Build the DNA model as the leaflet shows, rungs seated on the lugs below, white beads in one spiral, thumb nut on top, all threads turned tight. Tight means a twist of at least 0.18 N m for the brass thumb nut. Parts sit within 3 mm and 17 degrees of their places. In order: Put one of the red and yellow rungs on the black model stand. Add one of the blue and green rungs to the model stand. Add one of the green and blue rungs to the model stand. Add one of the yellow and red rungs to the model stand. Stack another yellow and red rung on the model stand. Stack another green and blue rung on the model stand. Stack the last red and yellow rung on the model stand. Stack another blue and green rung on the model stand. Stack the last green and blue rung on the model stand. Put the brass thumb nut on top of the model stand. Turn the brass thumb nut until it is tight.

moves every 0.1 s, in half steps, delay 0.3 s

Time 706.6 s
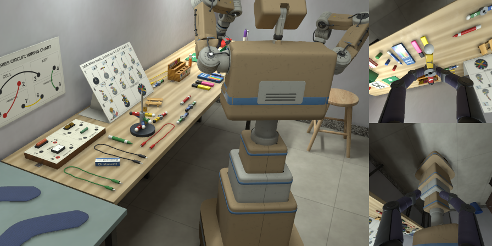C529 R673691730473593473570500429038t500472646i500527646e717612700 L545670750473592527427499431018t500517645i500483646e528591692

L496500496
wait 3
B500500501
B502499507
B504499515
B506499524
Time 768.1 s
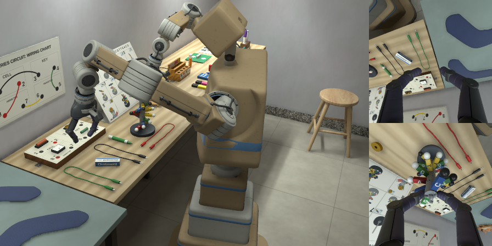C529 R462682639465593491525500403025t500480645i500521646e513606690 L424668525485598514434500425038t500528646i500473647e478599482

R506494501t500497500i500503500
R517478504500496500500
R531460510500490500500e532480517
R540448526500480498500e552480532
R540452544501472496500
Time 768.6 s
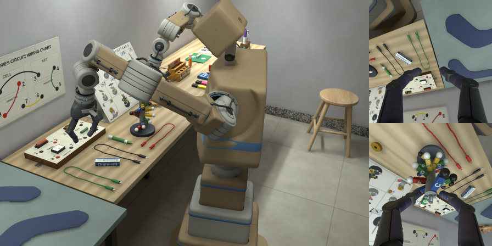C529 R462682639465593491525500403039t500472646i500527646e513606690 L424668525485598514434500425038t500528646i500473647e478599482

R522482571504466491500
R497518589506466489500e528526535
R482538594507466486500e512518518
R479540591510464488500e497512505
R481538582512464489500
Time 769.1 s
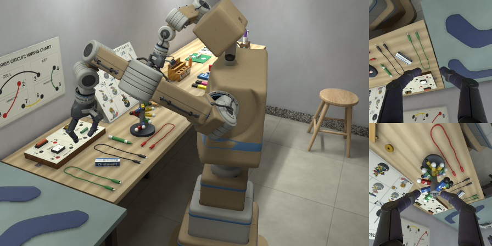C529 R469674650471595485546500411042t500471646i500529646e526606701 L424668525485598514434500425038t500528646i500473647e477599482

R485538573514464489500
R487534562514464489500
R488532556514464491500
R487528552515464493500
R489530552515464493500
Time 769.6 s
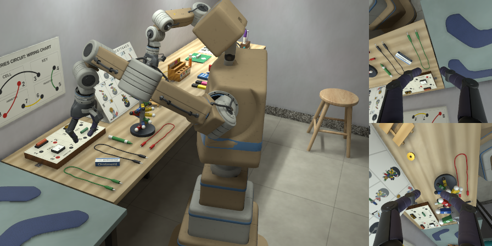C529 R465684670485598485568499427042t500471646i500529646e525609701 L424668526485598514434500425038t500528646i500473647e478599482

R488534548515462493500
R491542543515462495500
R493556532512464497500
R497566523508466498500
R499560513504474499500
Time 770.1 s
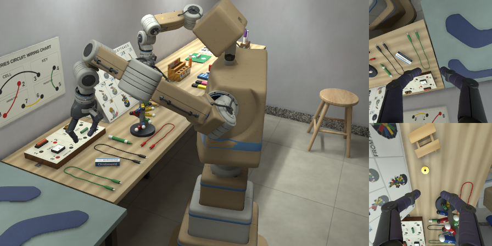C529 R462693684497600494588499452042t500471646i500529646e517610696 L424668526485598514434500425038t500528646i500473647e478598482

R501544504502482502500e487536505
R502526500502490502500e491532506
R504512499e495522503
R502502500500498502500
hold
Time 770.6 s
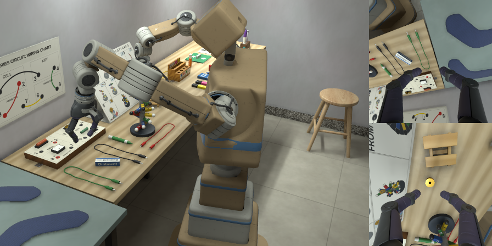C529 R460707690500600499597500477042t500471646i500529646e511617695 L424668526485598514434500425038t500528646i500473647e478598482

R502496498500500500500
hold
hold
R504506499500506500500
R504518499500512500500
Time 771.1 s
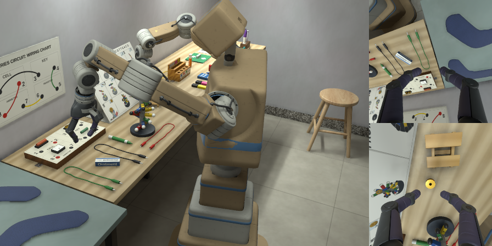C529 R460709690500600500598500479042t500471646i500529646e511620696 L424668526485598514434500425038t500528646i500473647e478599482

R502530502500518500500
R502536502500522500500
R502540500500520502500
R502540500500514502500
R502536500500508500500
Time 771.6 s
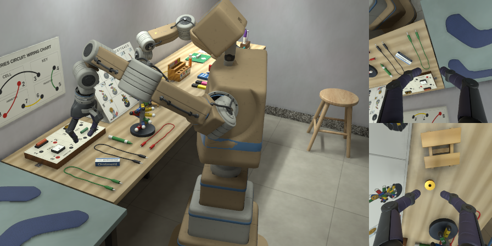C529 R460713690500600500596500472042t500471646i500529646e511622696 L424668526485598514434500425038t500528646i500473647e478599482

R502530500
R502516500
hold
hold
Rt500505500i500494500
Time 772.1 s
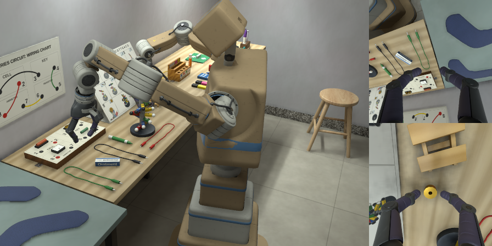C529 R460723690500600500592500461042t500471646i500529646e509629696 L424668526485598514434500425038t500528646i500473647e478599482

Rt500511500i500488500
Rt500511500i500488500
Rt500501500i500497499
Rt500507497i500487495
Rt500516493i500475488
Rt500523490i500468484
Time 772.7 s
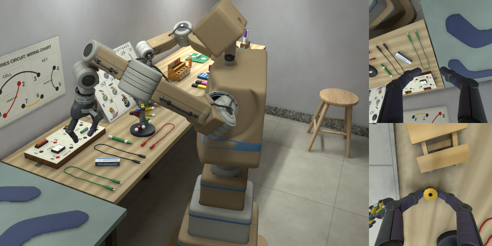C529 R460724690500600500592500462026t500479646i500521647e509629696 L424668526485598514434500425038t500528646i500473647e478599482

Ri500470485
Ri500469485
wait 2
R503476497500496500500
R503450497500490500500
R503422493500486502500
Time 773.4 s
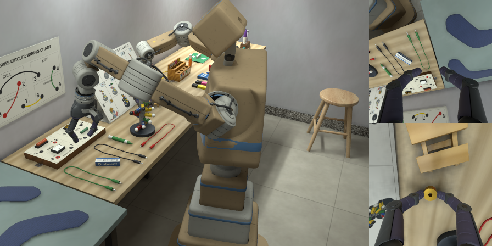C529 R460724690500600500592500462023t500480645i500519645e509629696 L424668526485598514434500425038t500528646i500473647e478599482

R505406485500482500500
R508398470500478500500
R509398455500476500500
R510404441500476500500e503434469
R510410432500476500500e499432459
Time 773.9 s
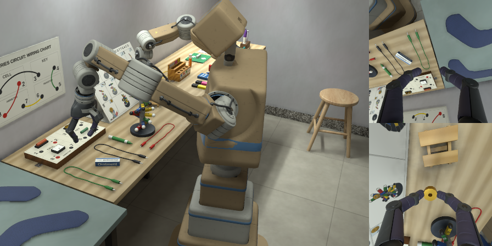C529 R460708688499600500596500472023t500480645i500519645e511622697 L424668526485598513434500425038t500528646i500473647e478599482

R511416430500476500500e499438457
R512418426500476500500e502438452
R512420424500476500500e501442449
R513428419498474498500e501450449
R513442411498470498500e500454445
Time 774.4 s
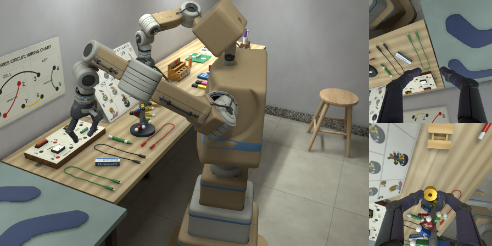C529 R462685672499600500600501493023t500480645i500519645e514605690 L424668525485598514434500425038t500528646i500473647e478599482

R514458405498468500500e496462444
R515474400498468500500e489476449
R514490405498470500500e482490455
R512502424498474500500e482498463
R509506447498480500500
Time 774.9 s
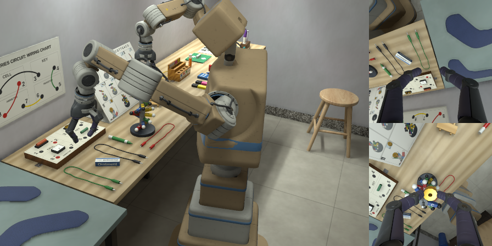C529 R465670647498600499598502521023t500480645i500519645e515590675 L424668525485598514434500425038t500528646i500473647e478598482

R507504474
hold
hold
hold
hold
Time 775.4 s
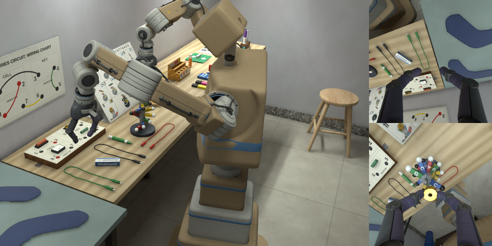C529 R467671635498600498594502535023t500480645i500519645e513590670 L424668525485598514434500425038t500528646i500473647e478599482

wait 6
R502496502
R500496502
hold
hold
R502498502
hold
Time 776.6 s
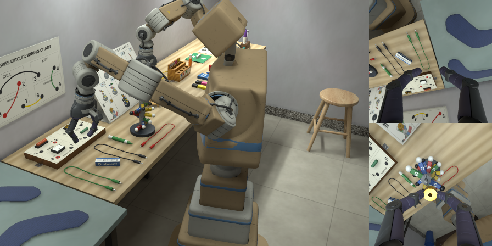C529 R467671635498600498594502535023t500480645i500519645e513590670 L424668525485598514434500425038t500528646i500473647e478599482

Rt500523490i500470486
hold
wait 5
R502498500502500498500
hold
hold
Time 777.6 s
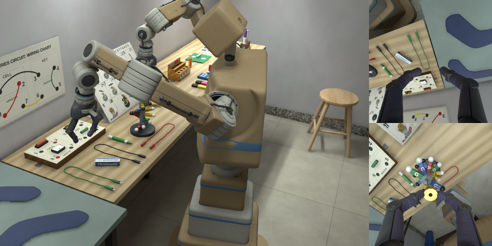C529 R466671635498600498594502535023t500480645i500519646e513590670 L424668525485598514434500425038t500528646i500473647e478599482

hold
hold
R502496502
hold
hold
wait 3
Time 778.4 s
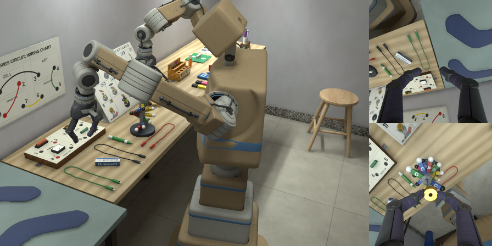C529 R466671635500600499594501535023t500480645i500519646e512590669 L424668525485598514434500425038t500528646i500473647e478599482

hold
R504498501
hold
hold
hold
R502498502
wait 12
R488500511500498498500
R476502520
R477506517
R490510510
R499510504
R502510502
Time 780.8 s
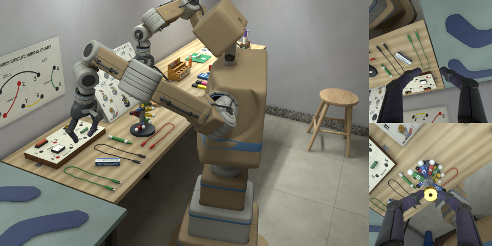C529 R463672638501600499593500536023t500480645i500519646e510591667 L424668525485598514434500425038t500528646i500473647e478599482

R502510500
R502510500
R502506502
hold
hold
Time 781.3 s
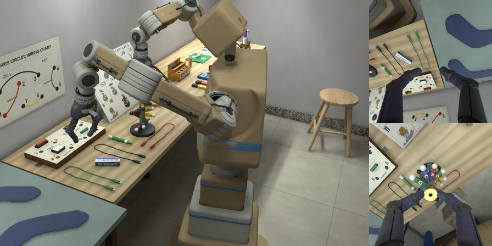C529 R462675638501600499593500536023t500480645i500519646e509593668 L424668525485598514434500425038t500528646i500473647e478599482

R504500499502548500500
R504502501502594500500t500521491
R502502502502616500500t500520491i500470487e490510500
R504502501502618500500
R504502501502618500500e495502497
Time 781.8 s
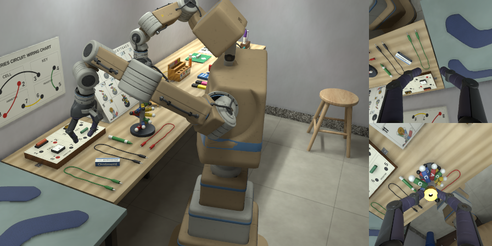C529 R462676638501600499597500525023t500481645i500520646e509594668 L424668525485598514434500425038t500528646i500473647e478599482

R504502501500618500500e498502498
R504500501500618500500e499500496
R504502501500620500500e498504498
R504502501500620500500e497502497
R504500501500618500500
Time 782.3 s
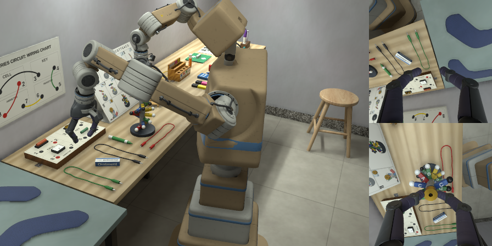C529 R462676639500600500572500431023t500481645i500520646e508594669 L424668525485598514434500425038t500528646i500473647e477598482

R504502499500618500500e497502497
R504502499500620500500
R504500499500620500500e497500497
R504502499500618500500e496504499
R504502499500620500500e499500496
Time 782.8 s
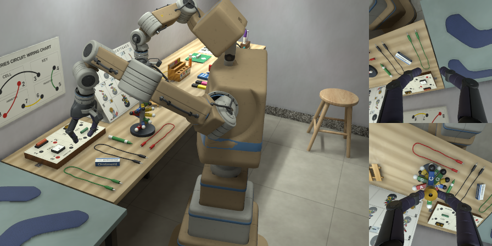C529 R462676638500600500466500406023t500481645i500520646e508595669 L424668525485598514434500425038t500528646i500473647e478599482

R504502499500616500500t500515494i500478491
R504502499500620500500t500505498i500492498e490512502
R504502499500612500500t500499500i500501500e494506499
R504502501500574500500t500497500i500503500
R504500501500530500500t500496500i500503500
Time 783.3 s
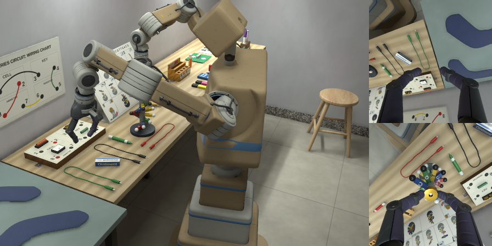C529 R462676638500600500404500471023t500481645i500520646e508595669 L424668525485598514434500425038t500528646i500473647e478599482

hold
R502498502t500499500
R502498502498494500500i500501500
R502498502500458500500t500499501e502492491
R502498502500416500500t500498501i500502500
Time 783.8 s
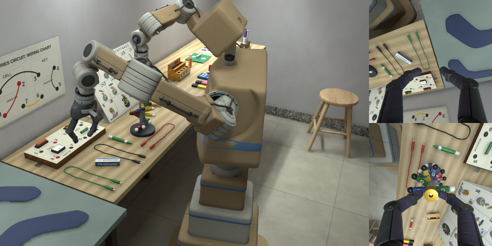C529 R462676638500600500403500523031t500476645i500524646e507595669 L424668525485598514434500425038t500528646i500473647e478598482

R502496502500394500500
R502496502500386500500e509484486
R502498502500386500500t500499500
R502498502500388500500
R502498502500388500500
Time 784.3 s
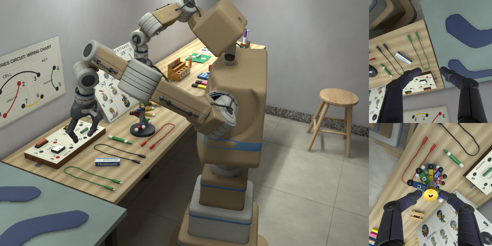C529 R462676638500600500403500476035t500474646i500526646e508593668 L424668525485598514434500425038t500528646i500473647e478598482

R502498502498386500500
R502498502498388500500e498502498
R504498501500390500500
R504498499500386500500e493506497
R502496500500390500500
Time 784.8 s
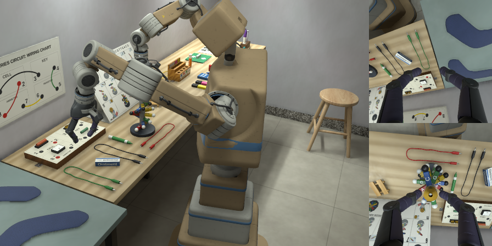C529 R462676638500600500469500405036t500474646i500526646e511590665 L424668525485598514434500425038t500528646i500473647e478598482

R502498502500390500500e494506499
R502498502500390502500
R502498502500386502500e496504499
R502498502500388500500e496504499
R504498501500390500500
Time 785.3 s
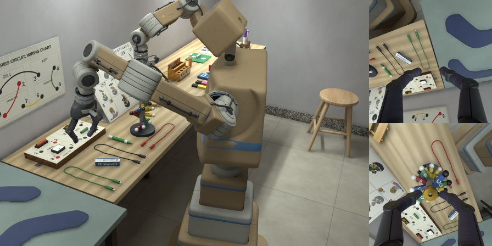C529 R462676638501600500561500421036t500474646i500526646e511590665 L424668525485598514434500425038t500528646i500473647e478598482

R502498502500390500500e497502497
R504496501500388500500
R504498499500388500500e494508501
R502498500500390500500
R502500502500388500500e494506501
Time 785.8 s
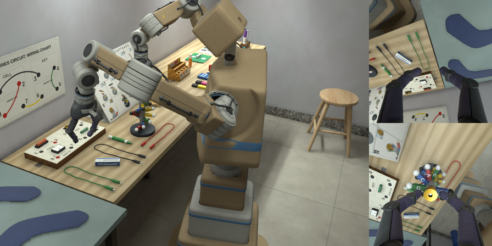C529 R462676638500600500600500508036t500474646i500526646e511589665 L424668525485598514434500425038t500528646i500473647e478598482

R502496502498386500500
R504498501498388500500t500505500i500495500e496504501
R502498502500388500500t500502500i500498500
R502498502500394500500t500508498i500488497e496504499
R502496502500430500500t500504500i500496500
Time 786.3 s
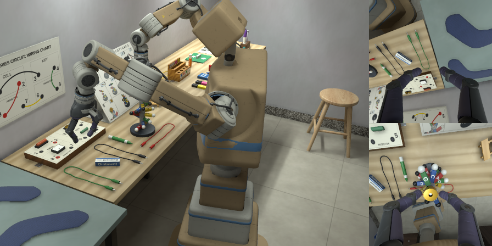C529 R462676638500600500548500588036t500474646i500526646e511590665 L424668525485598514434500425038t500528646i500473647e478598482

R502498502500472500500t500499500i500501500
Rt500507498i500489497
Rt500516494i500477491
R504498501498508500500t500521492i500470487
R504498501500544500500i500472487
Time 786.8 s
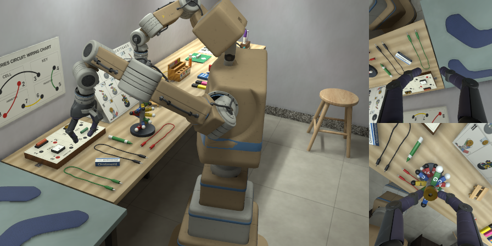C529 R462676638501600500480500598028t500478646i500522646e511590665 L424668525485598514434500425038t500528646i500473647e478598482

R504498501500582500500t500521491i500471486
R502498500500606500500
R502498502500610502500
R504498501500612500500
R504498499500610500500
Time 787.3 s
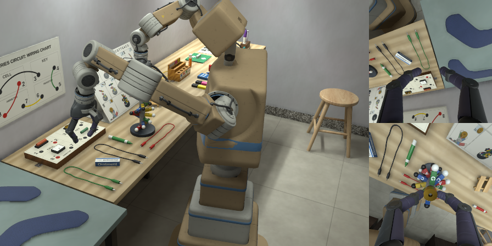C529 R462676638501600500509500600023t500480645i500520646e510591666 L424668525485598514434500425038t500528646i500473647e478599482

R504498499500610500500e492510500
R502498502500610500500
R504498501500610500500e497500495
R504498499500612500500
R504498499500612500500e498498492
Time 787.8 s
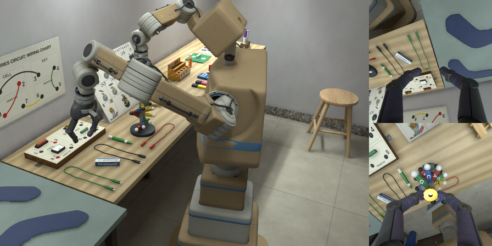C529 R462676638500600500588500548023t500480645i500520646e508595669 L424668525485598514434500425038t500528646i500473647e478599482

R502498500500610500500e496500493
R504498499500612500500e498498492
R502498500500610500500e495504497
R502498500500612500500e497502497
R502498500500612500500e497502497
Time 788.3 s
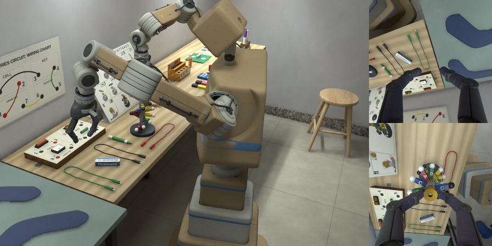C529 R462676638500600500589500454023t500480645i500519646e508595669 L424668525485598514434500425038t500528646i500473647e478599482

R502498500500610500500
R502498500500610500500e496504499
R502498502500610500500e498502498
R502498502500610500500e499498496
R502498500500612500500e498502498
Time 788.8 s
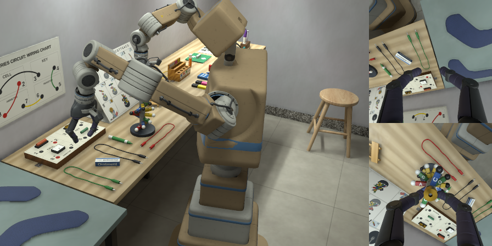C529 R462676638500600500512500401023t500480645i500519645e507595669 L424668525485598514434500425038t500528646i500473647e478599482

R502498500500612500500e499500496
R502498502500612500500e498504498
R502498502500610500500t500516494i500477491e500500498
R502498502500612500500t500505499i500492498
R502498502500602502500t500499500i500501500
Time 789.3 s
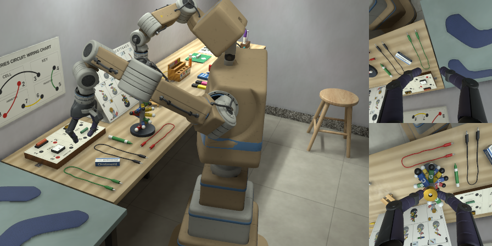C529 R462677638501600500425500434023t500480645i500519645e507595669 L424668525485598514434500425038t500528646i500473647e478598482

R502498502500566500500t500497500i500503500
R504498501500528500500t500497500i500503500
hold
Ri500502500
R502498500500492500500t500499500i500502500
